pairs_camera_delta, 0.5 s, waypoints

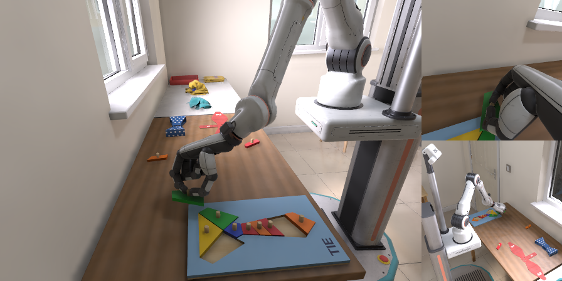R -63 151 633, -20 98 6, -85 -21 49, 0, tips 25 50 154, 26 78 156, 9 64 88, -15 61 80, -31 60 72. Base. Camera 476, -4 -90 -43

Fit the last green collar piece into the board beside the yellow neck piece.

position x=+57 y=+36 z=-81 rotation rx=-1.7 ry=-30.9 rz=-15.3 grip=+1 thumb thumb_x=+1 thumb_y=+6 thumb_z=-2 index index_x=+1 index_y=-7 index_z=-3 middle middle_x=+0 middle_y=+0 middle_z=+0 ring ring_x=+0 ring_y=+0 ring_z=+0 little little_x=+1 little_y=+0 little_z=+0
